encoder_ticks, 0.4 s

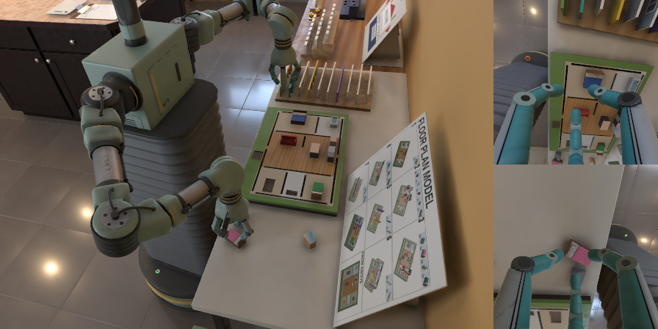R joints 77 54 -92 122 -134 100 57, 404 -249 62, -1 0 -100, -94 33 1, 44, tips 0 -30 147, 26 15 147, -26 15 147. L joints 84 74 -77 131 -128 118 61, 354 350 180, 2 1 -100, 71 70 2, 44, tips 0 30 147, 26 -15 146, -26 -15 147. Torso joints 390. Base. Camera 726 -774 928, -32 64 -70, 92 38 -8
2922,2664,1002,3430,524,3189,2693,44,0,-30,147,26,15,147,-26,15,147,3002,2892,1168,3537,588,3394,2746,44,0,30,147,26,-15,146,-26,-15,147,390,0,0,2048

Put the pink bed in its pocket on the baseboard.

2918,2662,1003,3427,519,3184,2691,44,0,-30,147,26,15,147,-26,15,147,3027,3090,1199,3565,635,3430,2621,44,0,30,147,26,-15,146,-26,-15,147,390,0,0,2048
